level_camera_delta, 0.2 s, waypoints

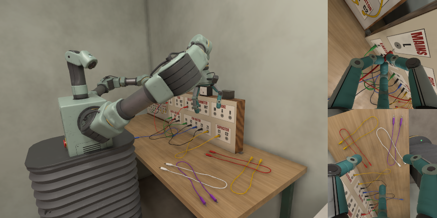R 157 180 737, 6 100 -2, -98 7 18, 95, tips 0 -56 147, 48 28 146, -48 28 146. L -19 296 1427, 52 79 32, 68 -61 42, 6, tips 0 18 147, 8 0 142, -8 0 142. Base. Camera 1330, -1 24 97, 100 6 0

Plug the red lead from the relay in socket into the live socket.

R500500500500500500501t500499500i500500500m500501500 L503502502501500498498t500499500i486503491m514503492
